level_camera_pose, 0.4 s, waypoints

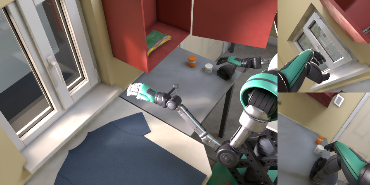R 429 1338 1386, -40 90 18, -62 -41 67, 96, tips 15 -12 123, 21 105 125, 4 106 125, -12 107 122, -28 104 102. L -120 1070 982, -68 64 35, 57 77 -30, 40, tips 15 -20 124, 21 -74 125, 4 -74 125, -12 -74 121, -27 -77 109. Base. Camera 2169, -7 73 68, 100 9 0
R607834597460590518438459567096t500500500i500500500m500500500r500500500l500500500 L470768496432564535557577470040t500500500i500500500m500500500r500500500l500500500 B500500500

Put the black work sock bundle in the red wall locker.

R611838600467594510433469568096t500501501m500499500 L470768496432564536557577470040m500499500l500501500
